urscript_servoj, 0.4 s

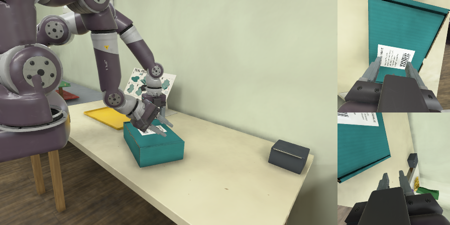R joints -20 -4 78 97 37 -47 -97, 449 -154 162, 79 -19 -59, 57 -13 81, 30. L joints -22 57 -4 89 -1 38 -80, 504 11 126, 0 0 -100, -97 22 0, 70. Torso joints 745. Base. Camera 36 -696 451, 58 75 -32, 80 -60 5
servoj([-0.3466, -0.0705, 1.3623, 1.7007, 0.6490, -0.8212, -1.6876]) # right
rq_move(173) # right
servoj([-0.3850, 0.9975, -0.0686, 1.5481, -0.0091, 0.6598, -1.4033]) # left
rq_move(65) # left
set_torso([0.745])
set_base([0.000, 0.000, 0.0000])

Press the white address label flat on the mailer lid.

servoj([-0.1647, 0.8853, -0.0671, 1.6065, -0.0114, 0.7211, -1.6220]) # left
set_base([0.000, 0.000, 0.0001])
